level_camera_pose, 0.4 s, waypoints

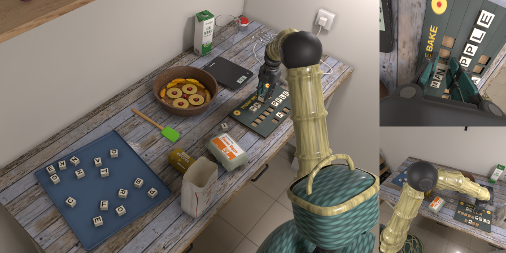R 383 1150 1267, 0 100 0, 75 0 -66, 27. Base. Camera 1217, 3 74 68, 100 -4 0
R596787567500600500575500434027 B500500500

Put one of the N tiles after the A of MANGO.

R596789567500600500575500433000
